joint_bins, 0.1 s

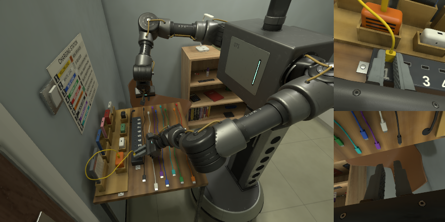R joints 102 18 -135 99 -77 3 -96, 495 -341 125, -7 -49 -87, 99 -15 0, 16. L joints 73 5 -122 87 -12 -70 -49, 620 -3 51, 87 -12 -49, -14 -99 0, 15. Torso joints 783. Base. Camera 596 525 728, -20 -75 -63, -96 29 -4

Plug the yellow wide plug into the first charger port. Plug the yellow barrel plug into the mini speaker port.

128 128 128 128 128 128 128 36 128 129 130 129 127 128 128 69 128 128 128 128
